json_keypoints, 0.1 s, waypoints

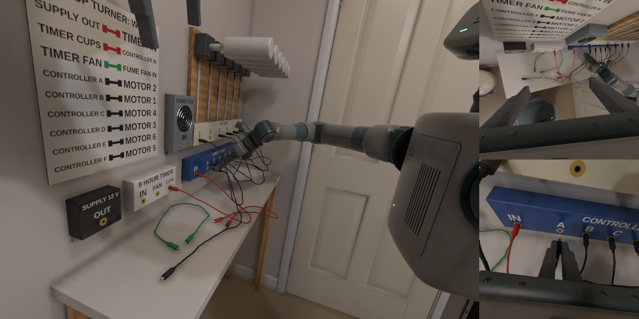R 703 -309 121, 71 0 -71, 0 -100 0, 11. L 593 162 514, 18 -49 -85, 0 -87 50, 128. Base. Camera 336 510 403, 31 -92 -25, -93 -34 10
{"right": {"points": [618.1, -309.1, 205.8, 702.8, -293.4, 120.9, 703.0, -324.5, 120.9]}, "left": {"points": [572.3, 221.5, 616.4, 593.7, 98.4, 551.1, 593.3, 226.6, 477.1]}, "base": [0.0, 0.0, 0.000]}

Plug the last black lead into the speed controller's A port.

{"right": {"points": [624.4, -308.7, 206.6, 709.2, -298.2, 121.7, 709.2, -318.2, 121.6]}, "left": {"points": [573.2, 221.2, 617.0, 593.5, 98.5, 550.6, 593.4, 227.2, 477.6]}, "base": [-0.2, 0.0, -0.001]}
